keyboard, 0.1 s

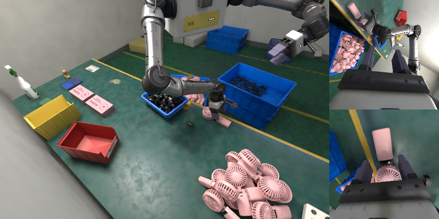R 259 680 585, 22 96 -19, -64 0 -77, 65. L 451 369 623, -79 58 -22, -55 -82 -16, 45. Base. Camera 1437, -6 73 68, 100 8 0

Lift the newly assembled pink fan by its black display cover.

R> f5 s1 x9
